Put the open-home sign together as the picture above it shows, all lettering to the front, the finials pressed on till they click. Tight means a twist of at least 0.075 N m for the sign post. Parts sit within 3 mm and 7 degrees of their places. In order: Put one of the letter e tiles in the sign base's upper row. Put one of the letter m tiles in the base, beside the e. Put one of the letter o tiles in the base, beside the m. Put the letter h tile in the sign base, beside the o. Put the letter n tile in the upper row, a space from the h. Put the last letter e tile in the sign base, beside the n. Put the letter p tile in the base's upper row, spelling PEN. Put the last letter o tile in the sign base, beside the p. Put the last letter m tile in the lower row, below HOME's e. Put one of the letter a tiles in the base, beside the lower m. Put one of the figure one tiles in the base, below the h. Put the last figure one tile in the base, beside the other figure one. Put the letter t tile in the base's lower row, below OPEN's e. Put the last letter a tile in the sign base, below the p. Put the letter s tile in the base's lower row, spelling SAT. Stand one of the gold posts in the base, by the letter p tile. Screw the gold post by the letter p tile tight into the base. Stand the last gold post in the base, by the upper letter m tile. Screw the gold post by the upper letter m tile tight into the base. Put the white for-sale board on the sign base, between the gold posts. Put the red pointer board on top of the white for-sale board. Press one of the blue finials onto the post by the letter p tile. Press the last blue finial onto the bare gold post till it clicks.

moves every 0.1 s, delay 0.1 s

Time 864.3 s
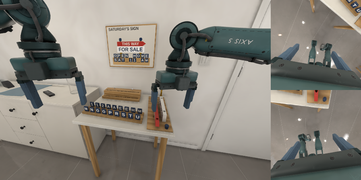C523 R529544316500600500599500515110e598502286 L446535305499600500599501513110e394493253 E492523

hold
R500499500 L500498500
R500495500e500495500 L500495500e500495500
R500489500e500489500 L500489500e500489500
R500484500e500483500 L500484500e500483500
R500480500e500480500 L500480500e500480500
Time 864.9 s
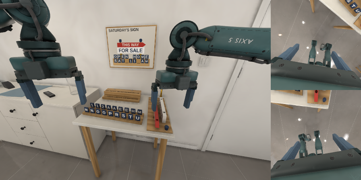C523 R529544316500600500599500515110e598503286 L446534305499600500599501513110e394494253 E492523

R500476500e500479500 L500477500e501479500
R500476500e499479500 L500476500e501479500
R500477500e499479500 L500476500e501479500
R500479500e500480500 L500479500e500480500
R500481500e500480500 L500481500e500480500
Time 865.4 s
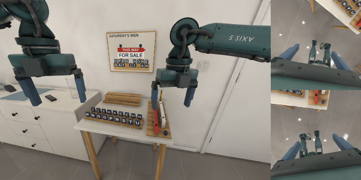C523 R529543316500600500599500515110e597501286 L446533305500600500599500513110e395492253 E492523

R500481500e500480500 L500481500e500480500
R500480500e500480500 L500480500e500480500
R500480500e500480500 L500481500e500480500
R500480500e500480500 L500480500e500480500
R500481500e500480500 L500481500e500480500
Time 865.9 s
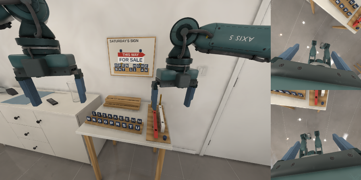C523 R529543316500600500599500515110e597501286 L446533305499600500599501513110e395492253 E492523

R500481500e500480500 L500480500e500480500
R500480500e500480500 L500480500e500480500
R500480500e500480500 L500480500e500480500
R500480500e500480500 L500481500e500481500
R500481500e500481500 L500481500e500481500
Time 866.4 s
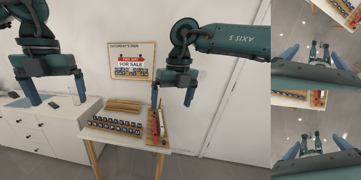C523 R529543316500600500599500515110e598502286 L446533305499600500599501513110e395493253 E492523

R500481500e500481500 L500481500e500481500
R500481500e500481500 L500481500e500481500
R500482500e500481500 L500481500e500481500
R500482500e500481500 L500482500e499481500
R500484500e501482501 L500485500e499481500
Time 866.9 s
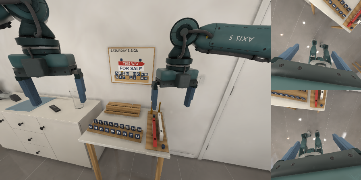C523 R529543316500600500599500515110e598502286 L446533305499600500599501513110e395493253 E492523

R500489500e501485501 L500489500e498485500
R500495500e501492500 Le499492500
hold
L500499500
hold
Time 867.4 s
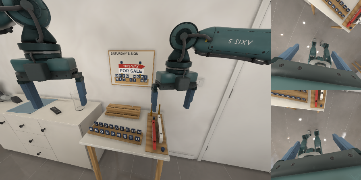C523 R529545316500600500599500515110e598502286 L446535305499600500599501513110e394493253 E492523

hold
hold
B502501502
B509503506
B517505511
B526508517
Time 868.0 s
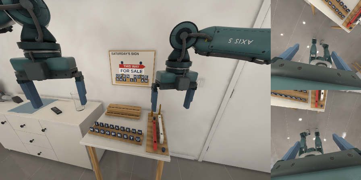C523 R529544316500600500599500515110e597502287 L446534305499600500599501513110e393493254 E492523

B534512522
B541514527
B546516532
B552518535
B556520538
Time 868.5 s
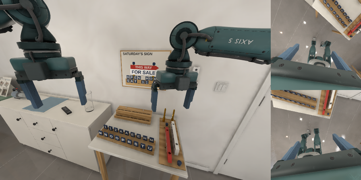C523 R529544316500600500599500515110e598502286 L446535305499600500599501513110e394493253 E492523

B560522541
B562523542
B563523543
B563523543
B563522543
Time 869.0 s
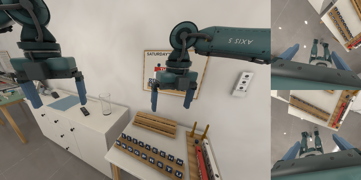C523 R529544316500600500599500515110e598502286 L446535305499600500599500513110e394493253 E492523

B561521541
B557520539
B553519536
B548517533
B542515529
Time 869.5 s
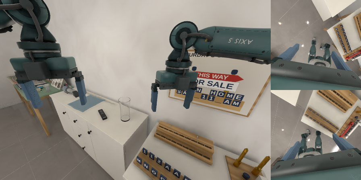C523 R529544316500600500599500515110e598502285 L446535305500600500599500513110e394493253 E492523

B536512524
B528510519
B520507513
B512504508
hold
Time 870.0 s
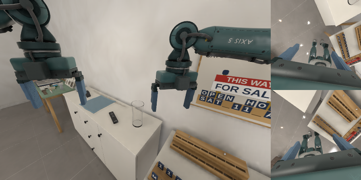C523 R529544316501600500599499515110e598502285 L446535305500600500599500513110e394493253 E492523

hold
hold
hold
hold
E496501
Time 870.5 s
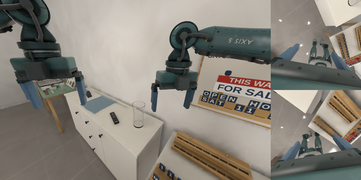C523 R529544316500600500599500515110e598502286 L446534305499600500599501513110e394493253 E492523

E478508
E448518
E414530
E387539
E374544
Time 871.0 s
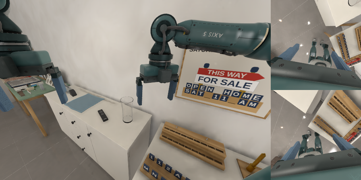C527 R512543320500600500594500533110e585500303 L432533294499600500595501532110e391491234 E481527

E376543
E394537
E424526
hold
hold
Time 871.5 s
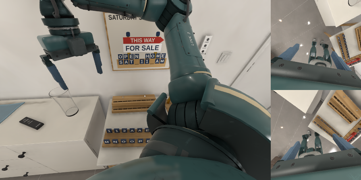C538 R457538313500600500561500579110e527495339 L404528248500600500562501578110e403486174 E448538

hold
hold
hold
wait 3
R500503503500502500500
R501507508499506500500
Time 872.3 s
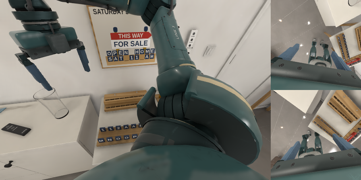C540 R449537309500600500553500585110e516494342 L403527238500600500554501584110e409485165 E442540

R502513513499510501500
R504518518498514502500e511518512
R506524523498518502500e514523514
R508530527498521501500e518525514
R511535529497525501500e522528513
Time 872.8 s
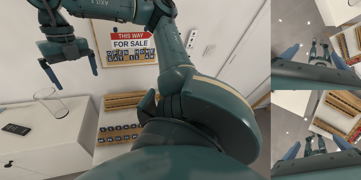C540 R450545318498600498570503571110e521502347 L403527238500600500554500584110e409485165 E442540

R516540530497529501500e527532512
R521545530497531500500e531535510
R525549528497533499500e534536507
R530552525497535499500e537535502
R535553522498536499500e542535497
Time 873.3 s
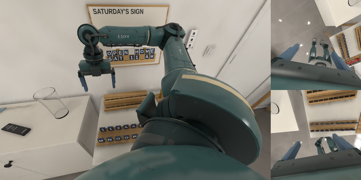C540 R460569334495600494597506522110e537520353 L403527238500600500554500584110e409485165 E442540

R540552517498536498500
R544551512498537497500
R546548507499537497500
R547544502499535497500
R548539498500534497500
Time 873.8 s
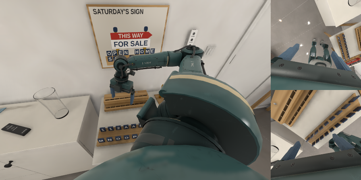C540 R480595343494600494591503459110e561537347 L403527238500600500554500584110e409485165 E442540

R547534494500533496500
R544529491500531496500
R541523490501528497500e531502470
R537518489501525497500
R532514490501521497500
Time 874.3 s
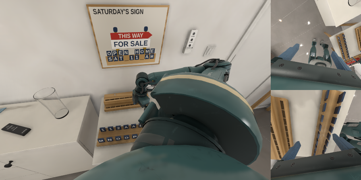C540 R507616340497600497545499411110e582544331 L403527238500600500554500584110e409485165 E442540

R526511491502518498500
R521507492502515499500
R516505494501511499500
R510503495500506499500
R504501498500502499500
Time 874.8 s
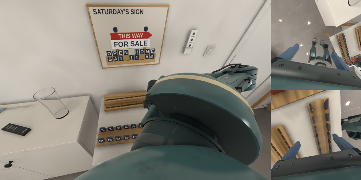C540 R521622335499600500513500401110e591543318 L403527238500600500554501584110e409485165 E442540

hold
R500500500500500500500
hold
hold
R500507500500500500460
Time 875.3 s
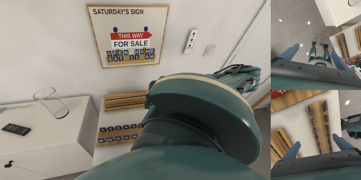C540 R522622335500600500511500401110e592543317 L403527238500600500554501584110e409485165 E442540

R500515500500500500460
R500520500500500500460e491494514
R501521500500500500460e488489518
R501521500500500500460e487490518
R500521500500500500460e486493519
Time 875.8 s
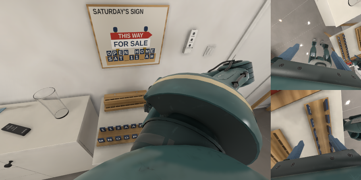C540 R522630334500600500511500401081e589540323 L403527238500600500554501584110e409485165 E442540

R500520500500500500460e485495518
R501516500500500500464e488497515
R500509500e493498509
Re497499503
hold
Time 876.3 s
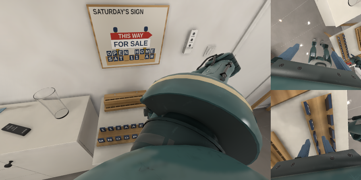C540 R522639334500600500511500401040e582538331 L403527238500600500554501584110e409485165 E442540

hold
hold
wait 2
R498505503
R496511504500499500500e486500515
R496516503e482500518
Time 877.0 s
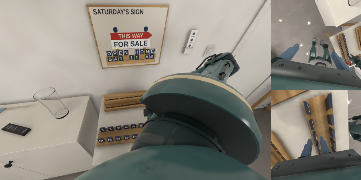C540 R522640335500600500511500401027e581538332 L403527238500600500554501584110e409485166 E442540

R499519501e482502516
R500517500e486503513
R501513499e489503509
R500507500e494503505
R500503500e498501502
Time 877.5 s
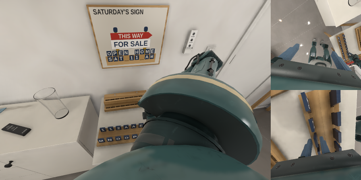C540 R521649335500600500512500401027e572538340 L403527238500600500554501584110e409485165 E442540

Re499500501
R500499500500500500473
hold
hold
hold
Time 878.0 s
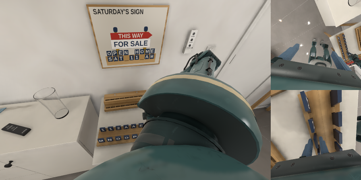C540 R521650335500600500512500401018e571538340 L403527238500600500554501584110e409485165 E442540

hold
hold
R500499500
R500489500
R500478501
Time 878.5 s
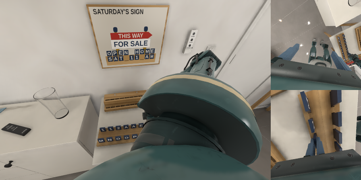C540 R521650335500600500512500401007e572538340 L403527238500600500554501584110e409485165 E442540

R499469508500500499500
R499465518
R500474532500499497500
R499485544501498496500
R498492551501499496500
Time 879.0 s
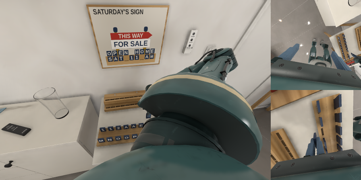C540 R521634346503600500513500401007e580534334 L403527238500600500554500584110e409485166 E442540

R499494553501499496500
R499494553501498496500
R499493553501499496500
R499493553501499496500
R499494552501499496500
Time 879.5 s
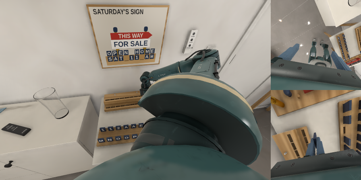C540 R520630375510599501515500401007e572537340 L403527238500600500554501584110e409485165 E442540

R498496550501499496500
R498498546501499497500
R497501537501499498500
R497503527
R499504514
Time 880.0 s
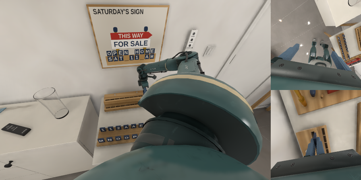C540 R518629399515599502517499401007e558541348 L403527238500600500554501584110e409485165 E442540

R500505504
hold
R500501500
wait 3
R500501499
R500503498
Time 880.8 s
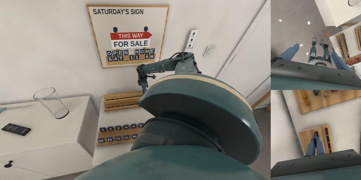C540 R518630402515599502517500401007e555543350 L403527238500600500554501584110e409485165 E442540

R501505498
R500505498
R500504498
R500503499501499500500
R500504500
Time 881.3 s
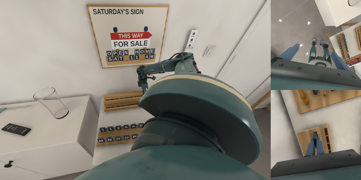C540 R518632401515599502517500401007e555543350 L403527238500600500554501584110e409485165 E442540

R500504500500500500500
R499504500
R499503500
R500503500499500502500
R501504500499500505500
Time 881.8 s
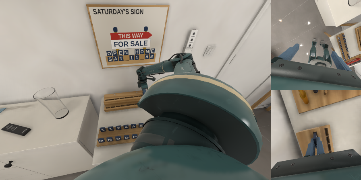C540 R518634400515599503517500401007e554543350 L403527238500600500554501584110e409485165 E442540

R501505500499500507500
R501504500499500507500
R501504500499500507500
R501503501499500506500
R501502501
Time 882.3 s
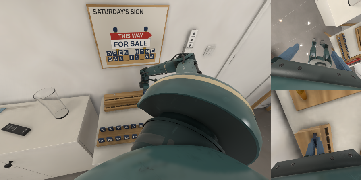C540 R519637400503600501517500401007e557543349 L403527238500600500554501584110e409485165 E442540

R501501500500500501500
hold
hold
R500501500500500500520
hold
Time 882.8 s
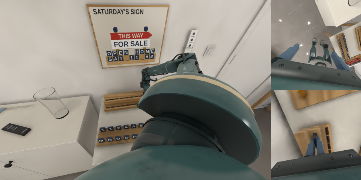C540 R519637401500600500517500402007e558543349 L403527238500600500554500584110e409485165 E442540

hold
hold
hold
hold
R500495500
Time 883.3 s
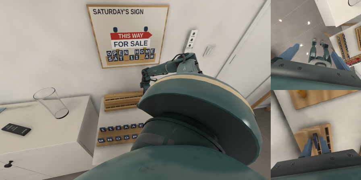C540 R519637401500600500517500402027e557543349 L403527238500600500554501584110e409485165 E442540

R500485500
R497479496
R490482488
R482490478
R473499468500501500500
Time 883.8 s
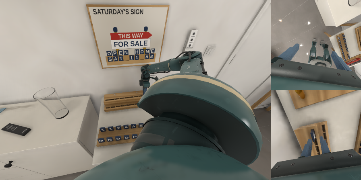C540 R516630397500600500517500402027e561541347 L403527238500600500554501584110e409485165 E442540

R469504461
R467506459
R466506459
R466506459499501500500
R467506458e485504508
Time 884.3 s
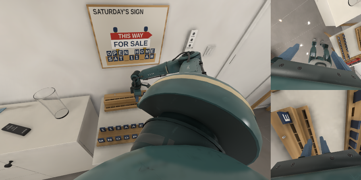C540 R498632375500600501516500401027e560541347 L403527238500600500554501584110e409485165 E442540

R468506459500501500500e481503509
R466505460
R467505459
R468506458499501500500
R467506459
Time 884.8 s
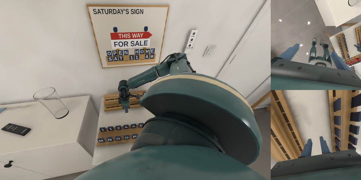C540 R480635352501600501515500401027e549544352 L403527238500600500554501584110e409485165 E442540

R466506460500501501500
R467506459
R467505459e458511502
R467505459500501500500e455512499
R467506459e455513496
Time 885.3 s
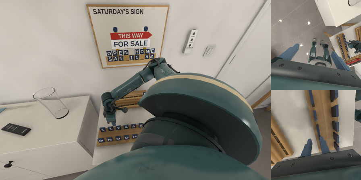C540 R462638329500600500513500401027e528551354 L403527238500600500554501584110e409485165 E442540

R467506459e454514492
R471505464
R477504472
R485502482
R493500492
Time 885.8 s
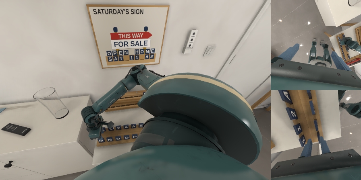C540 R447640310500600501513500401027e506558350 L403527238500600500554501584110e409485165 E442540

hold
hold
hold
R500500500500501500500
hold
hold
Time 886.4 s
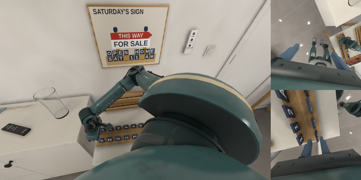C540 R446640309500600500512500401027e503558349 L403527238500600500554501584110e409485165 E442540

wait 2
R501509499
R501518497500500500490
R500521498
R500518499
R501511500
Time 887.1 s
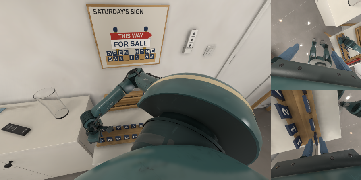C540 R446647308500600500512500401017e502562348 L403527238500600500554501584110e409485165 E442540

R500504500
hold
R500500500500500500483
hold
hold
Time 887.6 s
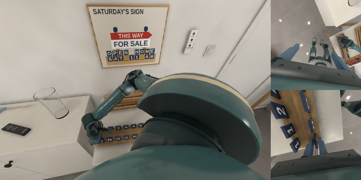C540 R446650308500600500512500401017e502563347 L403527238500600500554501584110e409485165 E442540

hold
R500498500
R500489500
R500478501
R503468505
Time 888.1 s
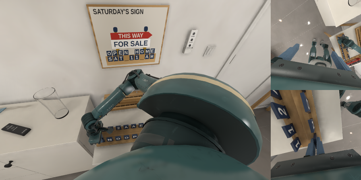C540 R446647308500600500512500401007e502562348 L403527238500600500554501584110e409485165 E442540

R508464511e514478510
R518474523500499498500e525479512
R526487533e533484510
R530494539500500497500
R532497541500499497500
